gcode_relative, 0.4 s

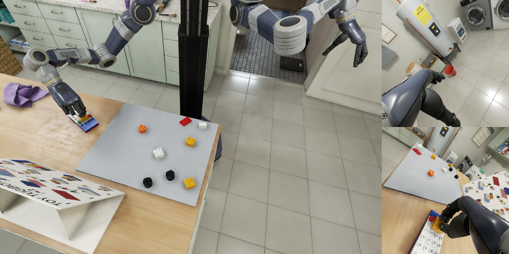R 416 -453 70, 5 6 -100, 61 79 7, 3, tips 15 38 125, 24 56 125, 6 56 125, -10 40 66, -21 39 60. L 243 589 260, 0 0 -100, -62 -78 0, 96, tips 15 12 123, 21 -106 124, 4 -106 125, -13 -107 122, -28 -104 102. Base. Camera 1008 10 702, -65 0 -76, -3 100 2

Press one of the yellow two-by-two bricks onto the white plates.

T1 G91 G1 X-0.5 Y0.0 Z2.7 A0.0 B0.0 C0.0 S3.3
T1 M100 (thumb) -2.0 2.1 -1.1
T2 G91 G1 X-0.7 Y0.0 Z0.2
